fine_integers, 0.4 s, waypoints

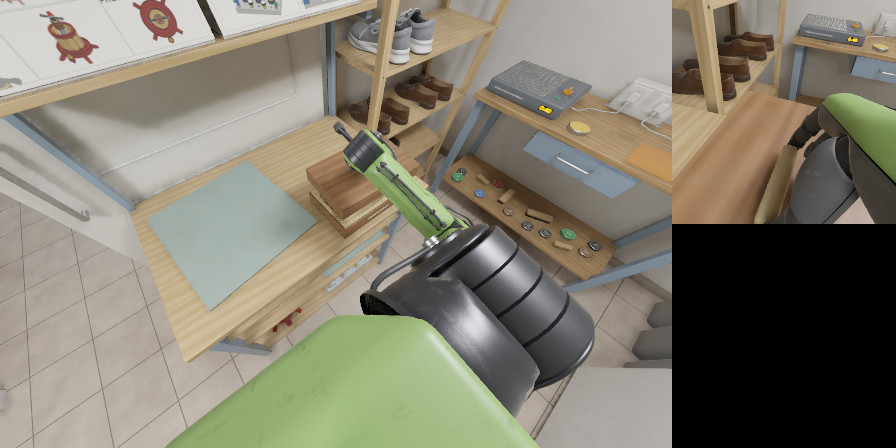R 479 -420 1048, 46 -3 -89, 0 -100 3, 52, tips 15 0 124, 15 89 125, 6 45 62, -11 43 56. Base. Camera 106 -41 1530, 43 -31 -85, -59 -81 0
47877,-41977,104760,30224,84,7282,5187,1468,48,12439,1483,8935,12527,603,4536,6221,-1067,4339,5567,0,0,0

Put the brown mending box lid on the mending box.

47513,-41475,104442,30263,348,7296,3677,1678,2554,12353,1724,6474,12336,605,4539,6213,-1066,4346,5569,2,0,-3
